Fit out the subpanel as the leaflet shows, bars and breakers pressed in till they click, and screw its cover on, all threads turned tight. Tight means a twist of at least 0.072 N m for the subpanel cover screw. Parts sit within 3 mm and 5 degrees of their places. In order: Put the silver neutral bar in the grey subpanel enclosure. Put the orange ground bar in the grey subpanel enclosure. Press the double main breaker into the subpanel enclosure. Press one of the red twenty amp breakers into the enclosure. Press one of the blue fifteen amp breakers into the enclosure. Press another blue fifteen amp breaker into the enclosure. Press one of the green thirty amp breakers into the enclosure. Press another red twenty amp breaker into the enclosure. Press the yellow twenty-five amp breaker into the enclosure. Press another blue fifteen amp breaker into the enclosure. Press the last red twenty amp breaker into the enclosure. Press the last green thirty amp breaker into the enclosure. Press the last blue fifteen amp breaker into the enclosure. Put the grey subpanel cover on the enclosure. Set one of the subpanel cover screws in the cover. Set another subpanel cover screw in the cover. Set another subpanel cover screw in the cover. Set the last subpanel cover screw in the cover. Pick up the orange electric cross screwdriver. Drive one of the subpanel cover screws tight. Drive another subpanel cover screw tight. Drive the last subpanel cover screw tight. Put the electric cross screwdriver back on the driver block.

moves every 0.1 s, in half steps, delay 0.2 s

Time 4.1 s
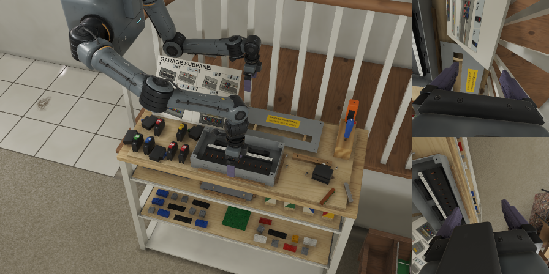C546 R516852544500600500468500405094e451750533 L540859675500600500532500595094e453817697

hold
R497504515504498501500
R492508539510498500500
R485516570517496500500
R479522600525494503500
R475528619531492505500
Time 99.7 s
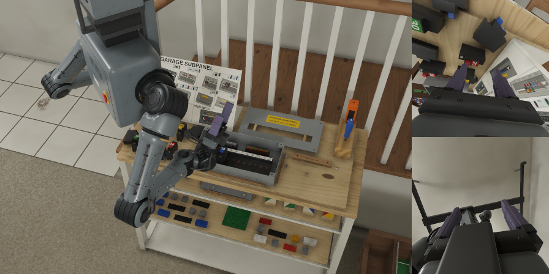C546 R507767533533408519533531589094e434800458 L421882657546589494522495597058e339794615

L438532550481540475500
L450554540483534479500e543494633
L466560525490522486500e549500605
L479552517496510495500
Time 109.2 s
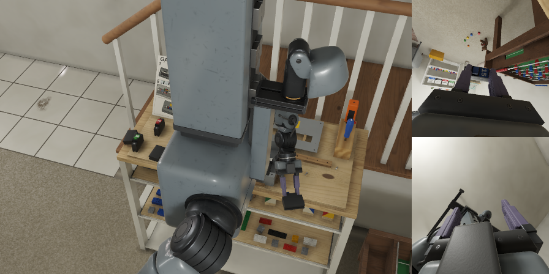C546 R538749359536408488588530535094e434782362 L571871519507571430599500511039e512774555

hold
hold
hold
hold
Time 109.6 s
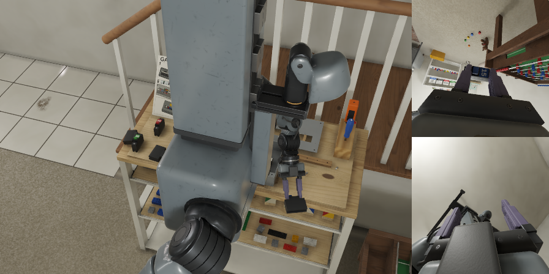C546 R538749358536408488589530535094e433782362 L572871518507571430600500510039e513774554

L493488510504496508500
L484478523510494517500
L468484546518490527500
L452494564524484536500e499454533
L443500575527482541500e506452536
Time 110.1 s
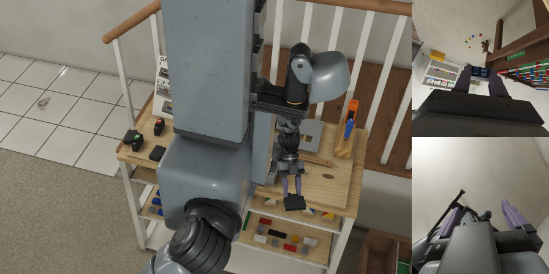C546 R538749358536408488589530535094e433782362 L569868521503575434599508514039e510770556

L442502579528482544500e515462530
L442502576528482544500e530460531
L439500577528484544500e535462527
L438500581532482542500
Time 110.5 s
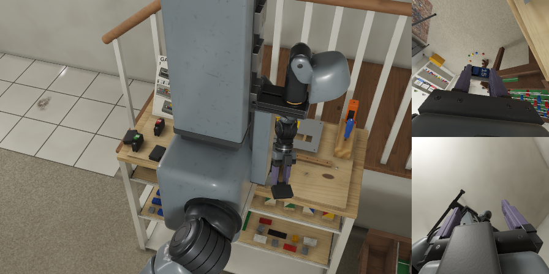C546 R538749358536408488589530535094e433782362 L557868538485585450589534531039e514760564

L439500580534480539500e529476518
L439500580537482534500e528470520
L441500583543482530500e520478514
L443500582546482525500
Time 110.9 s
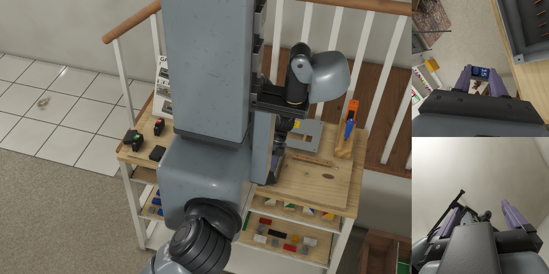C546 R538749358536408488589530535094e433782362 L543868555464587467569548553039e520754568

L443498577547482521500
L445498579548482519500
L445498579549484520500
L446496577549484520500
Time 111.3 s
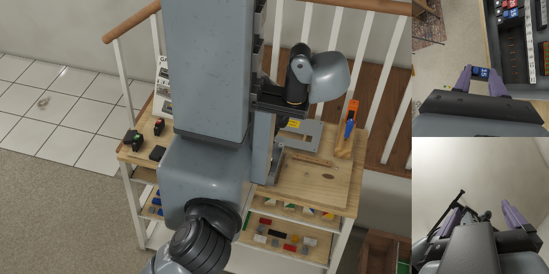C546 R538749358536408488589530535094e433782362 L530868573451587492551537578039e520751569

L447496573548484519500
L452508564542486517500
L462524551532488513500
L477548530521494508500
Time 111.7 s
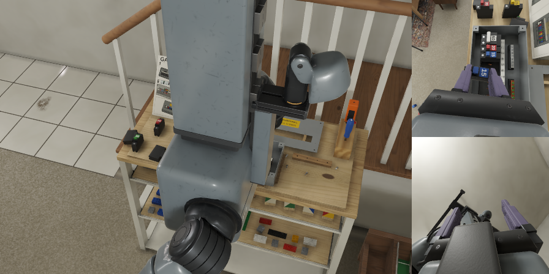C546 R538749358536408488589530535094e433782362 L518868590438577515537512592039e523755568

L485566514510498502500
L493566503
L498552499500500500500
L501528498
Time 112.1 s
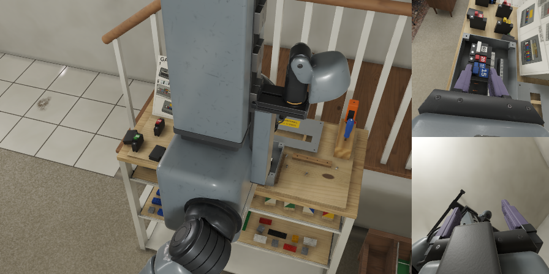C546 R538749358536408488589530535094e433782362 L513877596433571522532500595039e526765563

hold
L500500500
hold
hold
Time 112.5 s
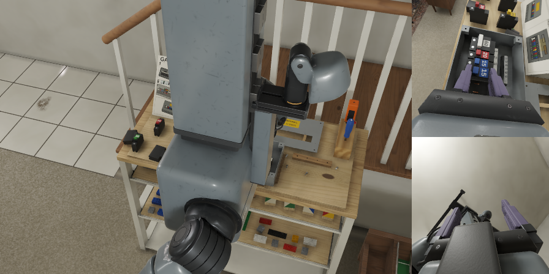C546 R538749358536408488589530535094e433782362 L512884596433571522532500595039e529771558

hold
hold
L497512500502500501500
L495524504
L494526501
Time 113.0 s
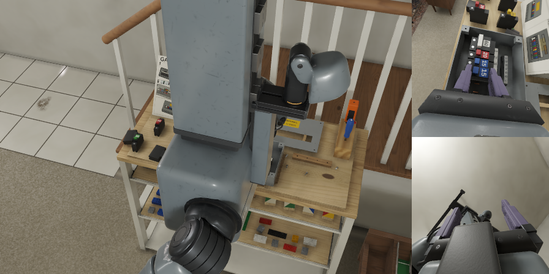C546 R538749358536408488589530535094e433782362 L512884596433571522532500595039e529771558

L499520502
L497520500500500497500
L497518500499500494500
L497516500
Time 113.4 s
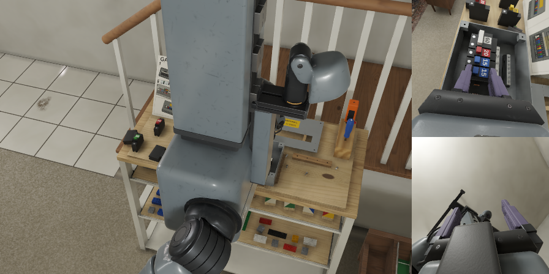C546 R538749358536408488589530535094e433782362 L511890597433570523532500595039e532776554

hold
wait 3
L497514500
L497512500501500498513
hold
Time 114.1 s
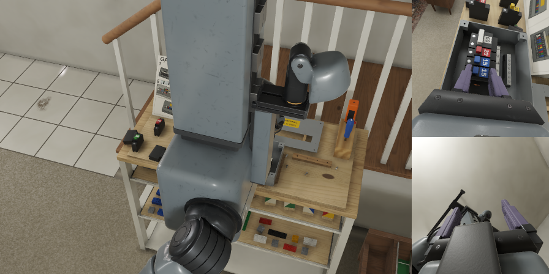C546 R538749358536408488589530535094e433782362 L511890597433571522532500595039e532776554

hold
hold
L497510500
L500510507501500496500
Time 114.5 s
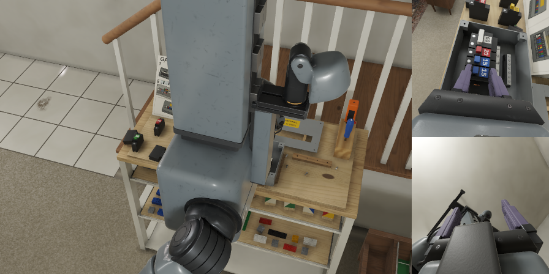C546 R538749358536408488589530535094e433782362 L511890596432570522532501595046e532777554

L500506507
L501486506
L501464506500500500500
L499450502
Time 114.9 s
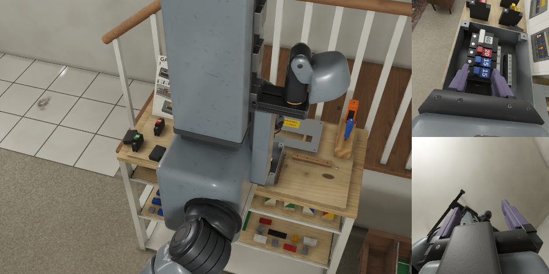C546 R538749358536408488589530535094e433782362 L511889596434571522532500595052e530775556

L501454498
L500472497
hold
L501500498502500501500
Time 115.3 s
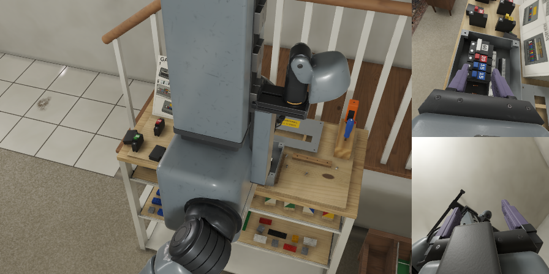C546 R538749358536408488589530535094e433782362 L511880597433571522532500595052e526767562

hold
hold
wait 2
B500502504
B501509517
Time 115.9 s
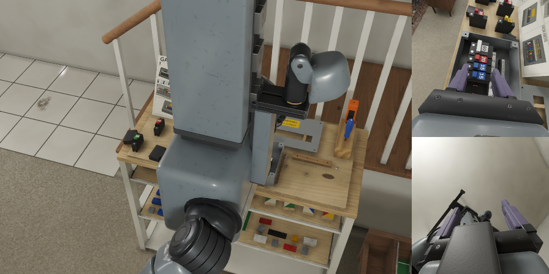C546 R538749358536408488589530535094e433782362 L511880596433570523532499595052e526767561

B502517533
L501498506 B503525548
B504530559
B504533564
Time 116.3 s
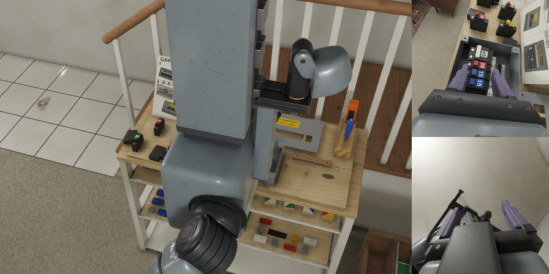C546 R545749366537408491586530541094e443782362 L502880601431570518525499597052e518767569

B504532564
B504529558
B503524548
B502517534
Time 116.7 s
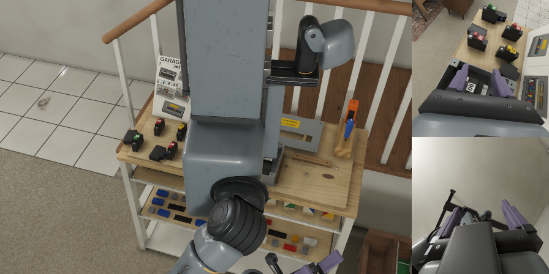C546 R564749389538408498577530557094e464782366 L476880612429570505506499600052e498767583

B501508516
B502504509
B505508518
B509516536
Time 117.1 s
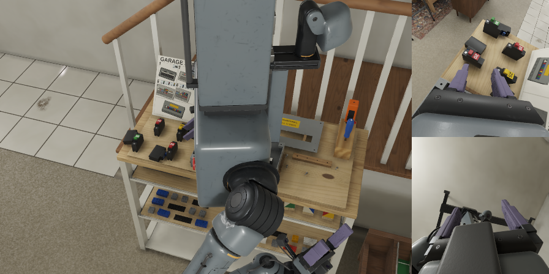C546 R570749400538408501572530563094e471782368 L463880615429570499497499600052e490767587

L498498506500500500500 B512523551
B514528561
L500500500 B515530565
B514529563
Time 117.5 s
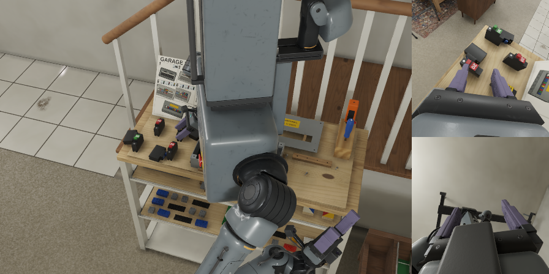C546 R581749416538408506563530571094e490782373 L449880616430570490485500599052e476767593

B513526557
B511521545
B507514530
B503506514
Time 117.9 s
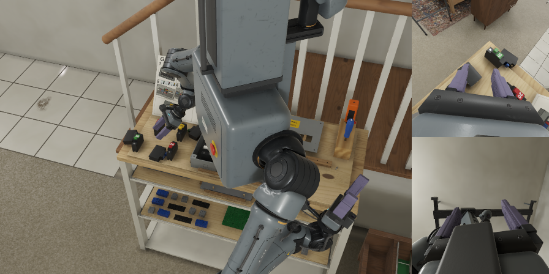C546 R593749443536408513549530582094e510782383 L426880615433570477467500594052e459767597

B503503510
B508506521
B515513539
B520518553
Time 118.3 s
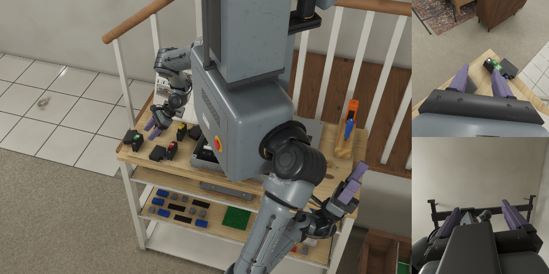C546 R596749450536408514545530584094e514782385 L421880614434570474462500593052e456767597

B523521562
B524522565
B523522563
B520519555
